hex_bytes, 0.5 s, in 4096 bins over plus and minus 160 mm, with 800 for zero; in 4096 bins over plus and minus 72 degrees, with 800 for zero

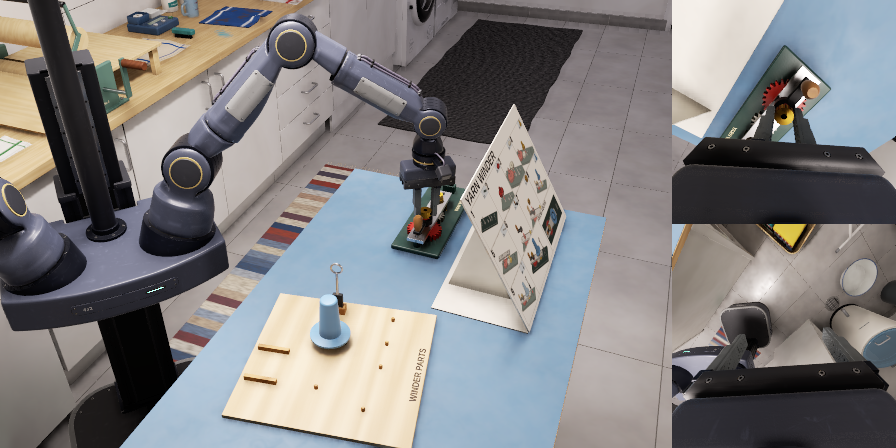R -768 600 712, 0 100 0, -91 0 -41, 110. L 168 832 1252, 0 100 0, -99 0 -16, 26. Base. Camera 1768, -2 57 82, 100 4 0

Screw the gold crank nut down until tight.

7FE7FB7FE8008008000007FF8028058027FEE80FFF800800800
